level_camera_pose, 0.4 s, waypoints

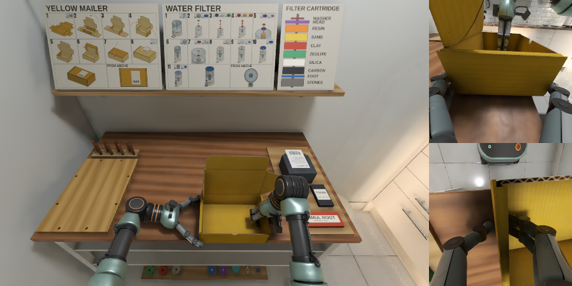R 173 681 336, -19 98 7, -98 -19 0, 24, tips 0 -21 145, 12 19 146, -12 20 147. L -47 675 340, 96 27 0, 0 0 -100, 126, tips 0 86 139, 12 -84 140, -12 -84 140. Base. Head 0 41. Camera 1563, 0 66 75, 100 0 0
R543670334481598507402481500024t500500500i500500500m500500500 L488669335596527500500500400126t500500500i500500500m500500500 B500500500 E500500

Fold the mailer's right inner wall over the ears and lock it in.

Rm500499499 L489669335596527500500500400126t500504497i500496497m500496497
